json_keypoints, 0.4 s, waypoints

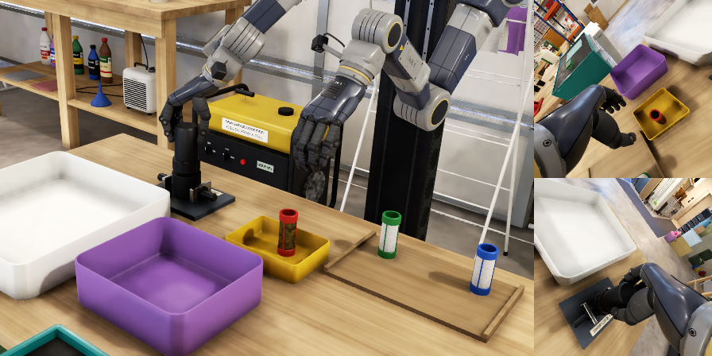R 508 -275 947, 0 0 -100, 38 -93 0, 44, tips 15 18 125, 21 77 126, 3 77 126, -12 68 122, -28 70 109. L 576 60 1008, 0 -1 -100, -97 23 0, 56, tips 15 -11 125, 21 -83 126, 3 -82 126, -13 -83 121, -27 -84 109. Base. Camera 1532 510 1429, -79 -45 -41, -51 86 5
{"right": {"points": [507.8, -275.5, 1067.1, 495.4, -245.7, 947.1, 519.7, -305.3, 947.0], "thumb": [15.0, 17.5, 124.6], "index": [20.9, 76.9, 125.6], "middle": [3.2, 76.9, 125.5], "ring": [-12.5, 68.4, 122.0], "little": [-27.7, 69.8, 109.5]}, "left": {"points": [576.2, 60.8, 1127.9, 538.9, 68.6, 1007.9, 613.2, 51.1, 1008.0], "thumb": [14.7, -11.1, 124.6], "index": [21.2, -82.7, 126.1], "middle": [3.4, -82.3, 125.5], "ring": [-12.6, -82.5, 121.5], "little": [-27.4, -84.5, 109.0]}, "base": [0.0, 0.0, 0.000]}

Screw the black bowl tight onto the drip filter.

{"right": {"points": [505.4, -275.0, 1066.8, 470.9, -256.9, 946.8, 540.1, -292.9, 946.9], "thumb": [14.8, 9.8, 124.6], "index": [20.9, 81.7, 125.6], "middle": [3.3, 82.0, 125.5], "ring": [-12.5, 82.1, 122.0], "little": [-27.8, 83.5, 109.5]}, "left": {"points": [576.1, 60.0, 1128.8, 538.7, 68.6, 1008.8, 613.1, 50.1, 1008.8], "thumb": [15.0, -10.3, 124.6], "index": [22.0, -83.0, 126.0], "little": [-27.4, -84.6, 109.0]}, "base": [-0.3, 0.4, 0.000]}
